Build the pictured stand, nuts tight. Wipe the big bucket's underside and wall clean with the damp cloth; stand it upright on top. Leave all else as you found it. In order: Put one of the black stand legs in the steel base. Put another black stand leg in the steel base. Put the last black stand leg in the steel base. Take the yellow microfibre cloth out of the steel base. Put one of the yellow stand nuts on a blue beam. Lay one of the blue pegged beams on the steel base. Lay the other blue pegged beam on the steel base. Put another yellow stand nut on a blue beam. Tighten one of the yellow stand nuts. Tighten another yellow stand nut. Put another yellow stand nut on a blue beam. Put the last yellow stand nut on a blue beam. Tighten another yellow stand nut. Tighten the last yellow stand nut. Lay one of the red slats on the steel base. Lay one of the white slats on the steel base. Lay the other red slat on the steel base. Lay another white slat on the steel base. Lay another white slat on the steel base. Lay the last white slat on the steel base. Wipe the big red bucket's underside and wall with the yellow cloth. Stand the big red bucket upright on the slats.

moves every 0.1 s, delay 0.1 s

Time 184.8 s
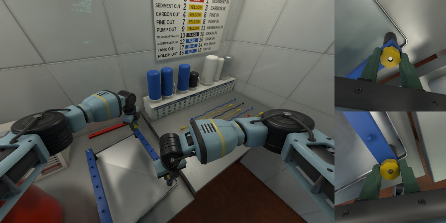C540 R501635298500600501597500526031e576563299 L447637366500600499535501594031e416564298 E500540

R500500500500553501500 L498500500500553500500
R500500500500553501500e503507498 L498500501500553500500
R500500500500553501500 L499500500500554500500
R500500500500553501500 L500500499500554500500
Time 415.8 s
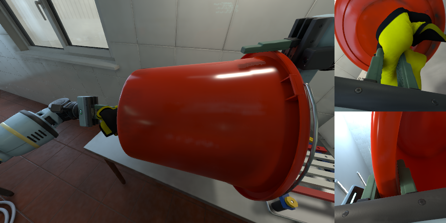C540 R538520313402513516513599498024e638541250 L450571326599494484497586449022e370577262 E500540

hold
Le502505499
Le505513499
Le507518499
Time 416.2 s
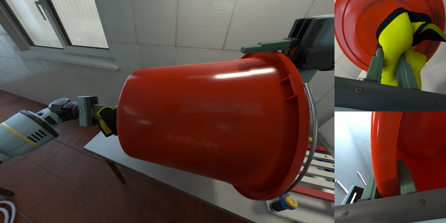C540 R538520313402513516513599498024e638542250 L450572326599494484497586449022e371577262 E500540

Le509520499
Le510520499
R500497499 Le511520499
Le513521500
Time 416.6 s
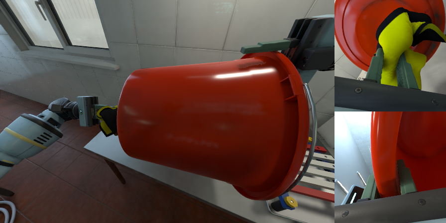C540 R538520313402513516513599498024e638542250 L450572326599494484497586450022e374585262 E500540

Le515521500
Le516521501
Le517520501
L500500499e519520502
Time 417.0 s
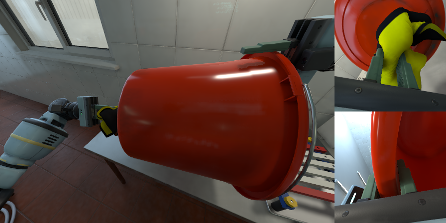C540 R538521313402513516513599498024e638542250 L450572326599495484497586450022e380594262 E500540

Le518518502
L500500500
hold
hold
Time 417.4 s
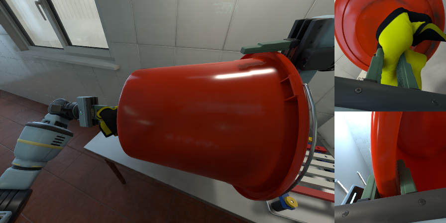C540 R538520313402513516513599498024e638542250 L450572326599495484497586449022e387601263 E500540

hold
hold
hold
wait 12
L515498497
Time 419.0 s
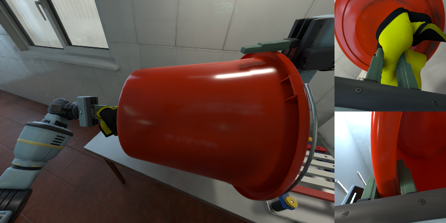C540 R538520313402513516513599498024e638542250 L450572326599495484497586450022e387600263 E500540

L531496495
L538495493500500500500
L537495495
L532495503500500500500
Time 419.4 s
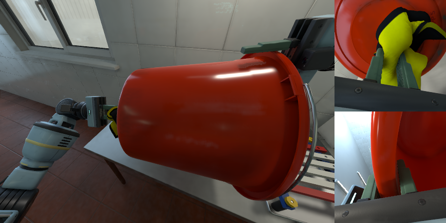C540 R538520313402513516513599498024e638542250 L461570325599495484496586450022e390602264 E500540

L526498509
L515513504
L506526492
L499518475
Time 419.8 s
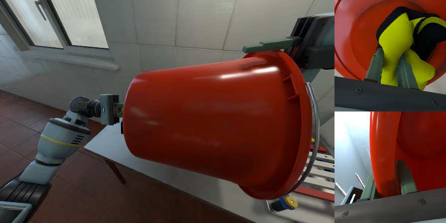C540 R539520313403515517515599498026e638541249 L471570327598496483495586450022e395603268 E500540

L494497464
L493475469
L497462485
L501459507
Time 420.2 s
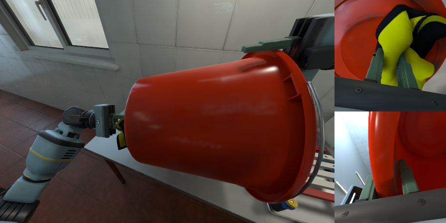C540 R538520313402515515514599498028e638541250 L470574316599496484495586450022e390607259 E500540

L504464525
L508479537
L510496542
L510514540
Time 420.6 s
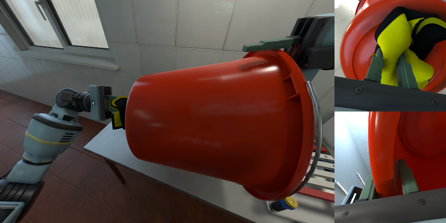C540 R539520313402514517514599499028e638541249 L470558323598496483495586450022e393599270 E500540

L510528535
L508539521
L505545507
L501546490
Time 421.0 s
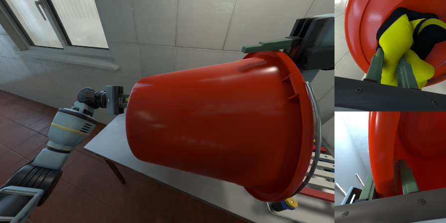C540 R538521313403515517515599498028e638541249 L473569337598495483495586450022e401598277 E500540

L498540477
L495531466
L494519459e479517463
L493505454e475511463
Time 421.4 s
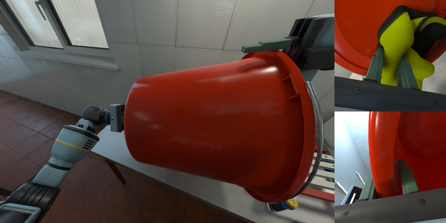C540 R538520313402514515514599498028e638541250 L473585331599496484496586450022e399608266 E500540

L492493454e476506465
L492481458e478501472
L493470465e481495481
L494461474e484491492
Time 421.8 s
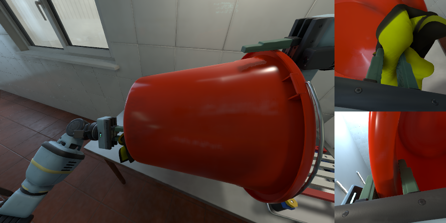C540 R538520313402514515514599498028e638541250 L469584309599496484495586450022e388611251 E500540

L496456483e488488503
L498453494e494485515
L500451505e499482525
L502454516e506481533
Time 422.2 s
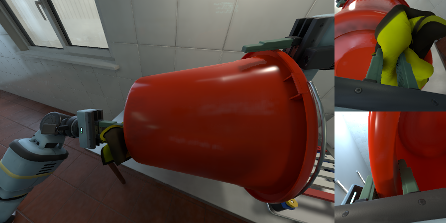C540 R538520313402514514514599498028e638541250 L467566302599496483495586450022e382605251 E500540

L505459526e512481538
L507466534e517481539
L509472540e521480539
L511482545e525482536
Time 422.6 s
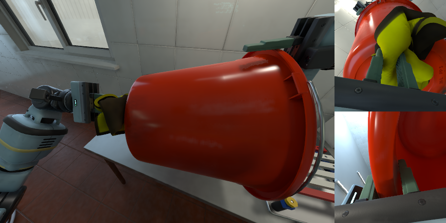C540 R539520313402513516513599498028e638542249 L467548312598497483494586450022e385596266 E500540

L512493547
L513505547
L513514546
L513524541
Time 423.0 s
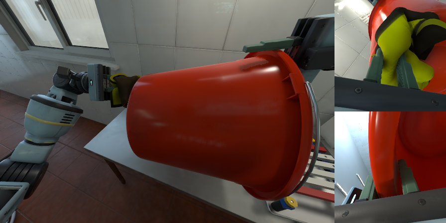C540 R539520314403514518514599499028e638541249 L470545329598496483495586450022e396589280 E500540

L512532536
L510539529
L508543520
L507547511
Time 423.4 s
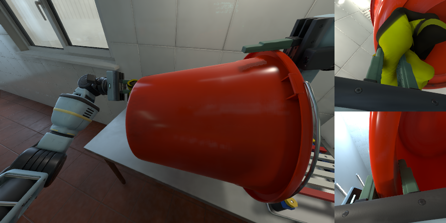C540 R538521313403514517514599498028e638541249 L474558347598495483496586450022e406588286 E500540

L505548503
L503549493
L501545486
L500527489e494512489
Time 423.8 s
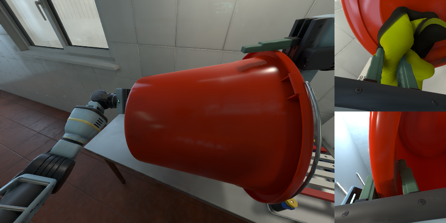C540 R538521313402514516514599498028e638541250 L475576349599495484496586450022e409595283 E500540

Le496501497
L500500500
hold
hold
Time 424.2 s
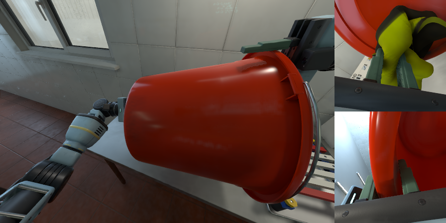C540 R538521313402514516514599498028e638541250 L475586346599496484496586450022e408599280 E500540

hold
L499514485
L497528471
L494530462
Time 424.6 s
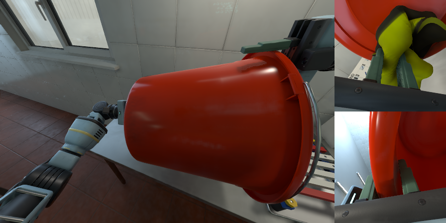C540 R538521313402514516514599498028e638541250 L475590341599496484495586450022e406601278 E500540

L493521458
L492513454502500499500
L492505454505500499500
L493498459511500498500
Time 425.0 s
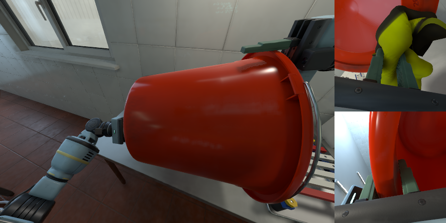C540 R538521313402514515513599498028e638542250 L472598323599496484496587452022e398611261 E500540

L493492464516500497500
L494487467519499496500
L494483470520499496500
L494479472519500496500
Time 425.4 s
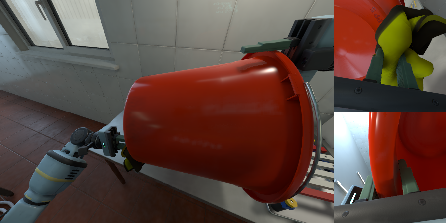C540 R538521313402514515513599498028e638542250 L469594307599496484500596474022e391615246 E500540

L495475475519500496500
L496472478520499496500
L496469481520499496500
L497466485520500496500
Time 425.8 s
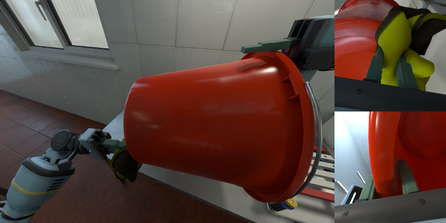C540 R538521313402514515514599498028e638542250 L467583297599496484505600502021e388615239 E500540

L498465490520500496500e497494511
L499463496520499496500e499493517
L499462500519499496500e504494523
Re502500496 L500462505519499496500e508493528
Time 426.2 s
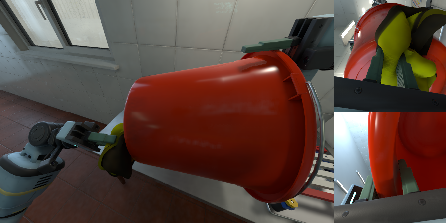C540 R538520313402514514514599498028e638541250 L466569293599496484508596527021e386613242 E500540

L502463510520499496500e510491532
L503465515520499496500e513488535
L504468519520499496500e515487536
L506470523520499495500e518486536
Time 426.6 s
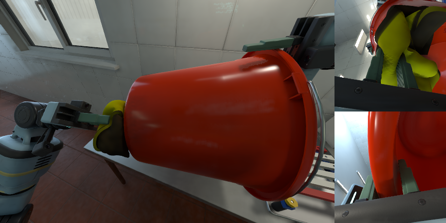C540 R538520313402514515513599498028e638541249 L465554297599496484512584553021e389609255 E500540

L507472527520499495500e520484536
L507477530520499496500e521484534
L508482532520499496500e522484532
L509487534519499496500e523484528
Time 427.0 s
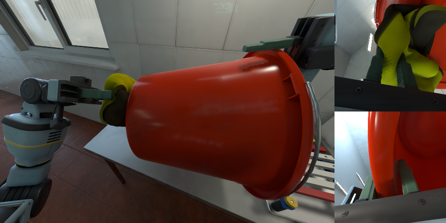C540 R539520313402514517514599499028e638540249 L467541310599496483516562577021e396602270 E500540

L510490537519499496500
L511497538520498496500
L511503537520498497500
L510507536520499497500
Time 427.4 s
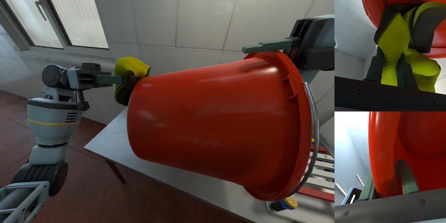C540 R539521314403515518515599498029e638540249 L469539326599495484517536592021e405596280 E500540

L510511536520499497500
L510517534519498497500
L509522531519498497500
L509527528520498497500
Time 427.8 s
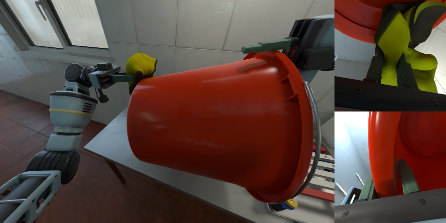C540 R538521313403515517515599497029e638540249 L472544341598495483517508598021e413591287 E500540

L508530525520498498500
L507532520519499498500
L507535516520499497500
L506537512520499497500
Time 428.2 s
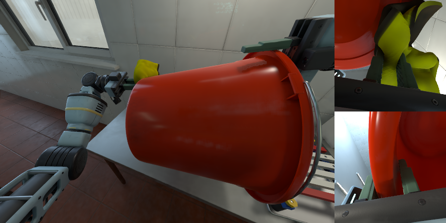C540 R538521313402514516514599498029e638540249 L475557352598495484515479597021e419589289 E500540

L505539507520499498500
L504539502520499498500
L502539496520499497500
L501538491520499497500
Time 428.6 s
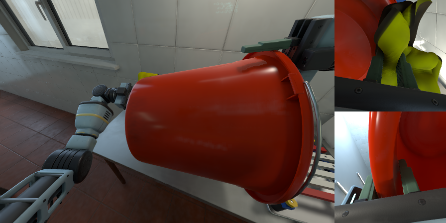C540 R538521313402514516514599498029e638541249 L476574354599495483512452587021e422592288 E500540

L500536487519499497500
L499533482520499497500
L498531478520499497500
L496528474520499496500e492527475
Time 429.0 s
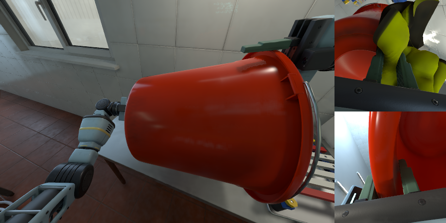C540 R538521313402513516513599498029e638541249 L476589347599496484508428569021e423602282 E500540

L496522473518499496500e492524475
L497513482512499498500e497515484
hold
L501500499
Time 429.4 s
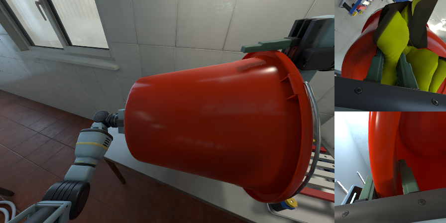C540 R538520313402513516513599498029e638541249 L475597339599495484504416554021e420612272 E500540

L501500500501501500500
hold
L500499499502500500500
hold
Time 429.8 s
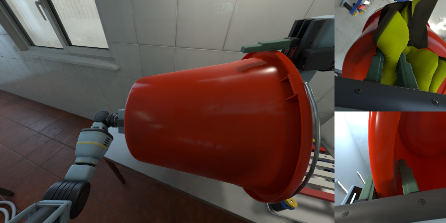C540 R538521313402513516513599498029e638541249 L475597339598495483505416553021e420612272 E500540

L500500500
hold
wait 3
L498506484509500499500
L495512469517499498500
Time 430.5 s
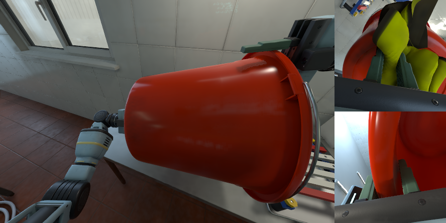C540 R538521313402513516513599498029e638541249 L475598339599495484505415553021e420612272 E500540

L494511463520499497500
L493506462520500496500
L494505460520500496500
L495504458520499497500
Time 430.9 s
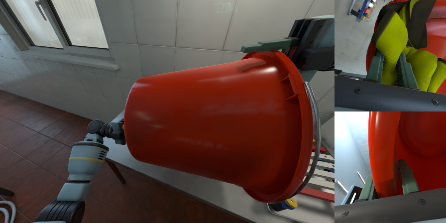C540 R538520313402513515513599498029e638541249 L472602324599496484501404529021e418622258 E500540

L497501456520500497500
L499498454519500496500
L505492454518500496500
L511484456518500497490
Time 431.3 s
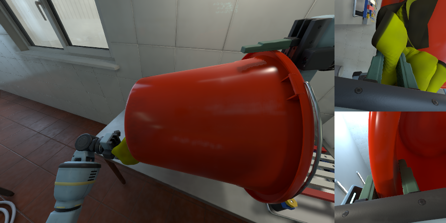C540 R538521313402514515514599497029e638540250 L471602305599496484496400500021e418629241 E500540

L515477461517500497500
R498498501 L518472465514500497500
R497496501 L517470475504501498500
R497497501 L515470484493501500500
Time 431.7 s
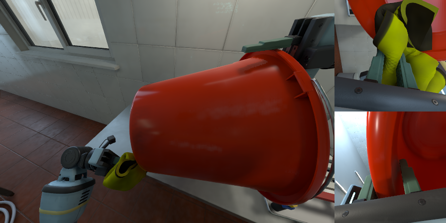C540 R538521313402516513516599496032e638540250 L476594288599497484493403477020e420632229 E500540

R497496501 L512469489486501502500
L510469491482501502500
L507468493481501502500
L505467495480501502500
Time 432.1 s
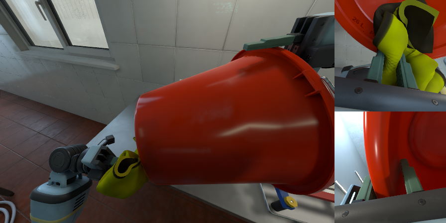C540 R539520313402515513515599498035e638540250 L480583282599497484496400491020e419631231 E500540

L502467498480501502500
L500468501479501502500
L499469504479501503500
L499470507479501503500
